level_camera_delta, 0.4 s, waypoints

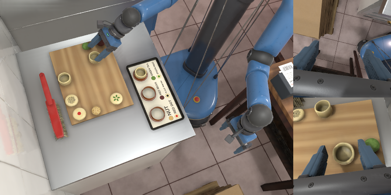R -119 1019 615, -66 67 -34, -46 0 89, 65. L 436 1004 243, -5 99 -12, -41 9 91, 94. Base. Camera 1986, 9 92 37, 99 -10 0

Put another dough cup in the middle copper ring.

R496518496501500499500 L500500500
